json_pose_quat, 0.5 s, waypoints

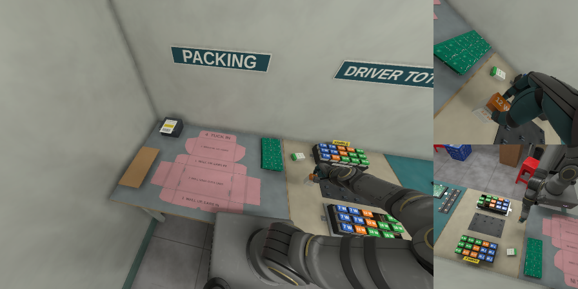R 367 -229 144, 0 0 -100, 98 -20 0, 13, tips 13 21 104, 13 56 106, 6 37 60. Base. Camera 17 171 752, 62 7 -78, 12 -99 0
{"arm": {"position": [0.367, -0.229, 0.144], "rotation": [0.001, 0.774, 0.634, -0.002], "gripper": 0.013, "thumb": [0.013, 0.021, 0.104], "index": [0.013, 0.056, 0.106], "middle": [0.006, 0.037, 0.060]}, "base": [0.000, 0.000, 0.000]}

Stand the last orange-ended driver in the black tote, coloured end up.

{"arm": {"position": [0.365, -0.231, 0.144], "rotation": [-0.001, 0.777, 0.629, 0.001], "gripper": 0.009, "thumb": [0.013, 0.023, 0.104], "index": [0.013, 0.054, 0.105]}, "base": [-0.053, -0.100, 0.000]}
